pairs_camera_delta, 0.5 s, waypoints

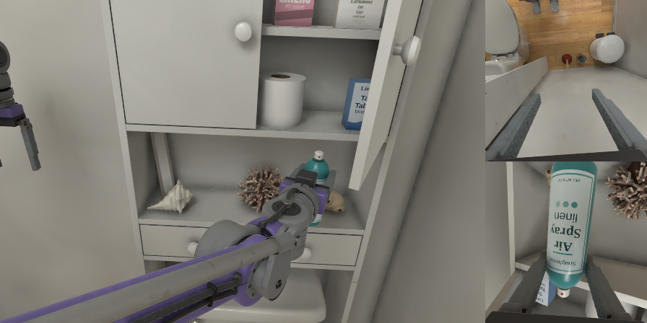R 156 22 664, 41 -32 86, -91 -22 35, 52. L -521 5 725, -3 90 44, -100 -5 2, 80. Camera 1551, 4 -90 -44

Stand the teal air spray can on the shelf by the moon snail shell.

R: position x=-3 y=+42 z=+20 rotation rx=-0.4 ry=-0.1 rz=+0.1 grip=-10 | L: position x=+0 y=+0 z=-1 rotation rx=-0.3 ry=+0.0 rz=+0.1
